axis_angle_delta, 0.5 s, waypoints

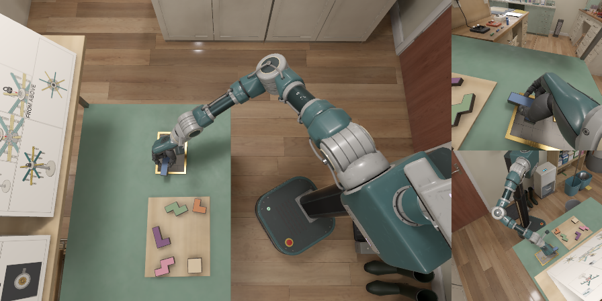R 484 -473 63, 29 42 -86, 82 -58 -1, 11, tips 15 29 124, 15 65 125, 6 45 62, -10 42 56, -22 42 51. Base. Camera 400 -165 1172, -13 -21 -97, -86 50 0

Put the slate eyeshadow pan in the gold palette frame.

position: -2.9 -9.3 -1.2; rotation: -0.13 -0.02 0.99 4.2; gripper: 0.0; thumb: 0.0 0.8 -0.2; index: 0.1 -0.8 -0.2; middle: 0.0 0.0 0.1; ring: 0.0 0.0 0.0; little: 0.1 0.0 0.0
base: 0.0 0.0 0.0
